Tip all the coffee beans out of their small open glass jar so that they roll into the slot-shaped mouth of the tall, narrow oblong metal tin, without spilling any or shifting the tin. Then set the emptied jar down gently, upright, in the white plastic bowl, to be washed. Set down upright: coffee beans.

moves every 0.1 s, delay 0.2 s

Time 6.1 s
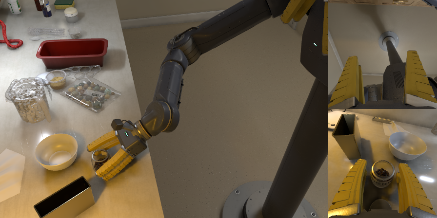C544 R453690396419545464460500591079e521660502 L581589404500600500466500594110e614548326

hold
hold
hold
hold
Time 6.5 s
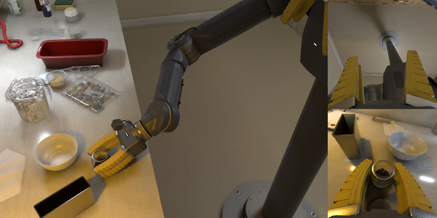C544 R453690396419545464460500591052e521660502 L581589404500600500466500594110e614548326

hold
R501491500500500500490
R501482499
R501468495497501498500
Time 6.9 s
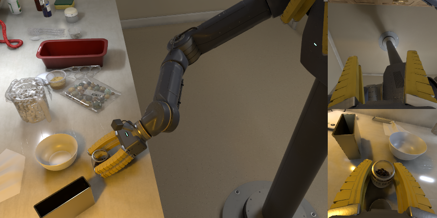C544 R453690396419545464460500591052e521660502 L581589404500600500466500594110e614548326

R500460489492503496500
R499455479483507490500
R498457472474510485500
R496460464469512483500
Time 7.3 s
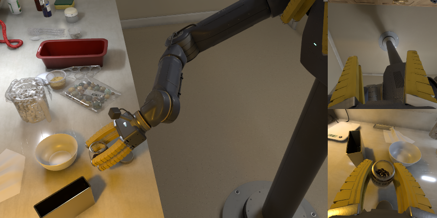C544 R454677393420546463462509592052e519657501 L581589404500600500466500594110e614548326

R494465459468512482500
R493471454468512482500
R492476452468512483500
R491483450468512483500
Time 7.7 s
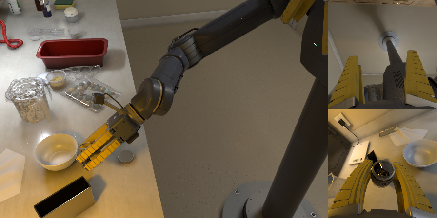C544 R452661378425549455485554583052e521654487 L581589404500600500466500594110e614548326

R490489449468512483500
R490499452471511485500
R491507459476509488500
R494513473485506492500
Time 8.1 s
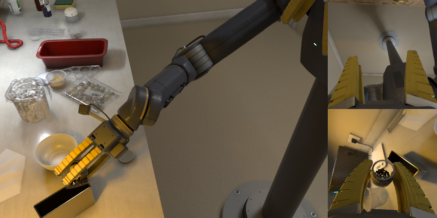C544 R448655358429545446515585551052e527650467 L581589404500600500466500594110e614548326

R496515486493503496500
R498511496
hold
hold
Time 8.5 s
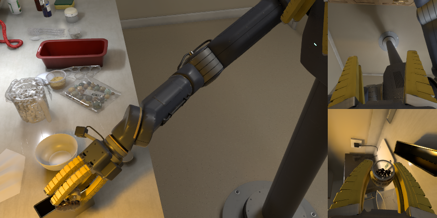C544 R445660348429542444528590533052e532646454 L581589404500600500466500594110e614548326

hold
hold
hold
hold
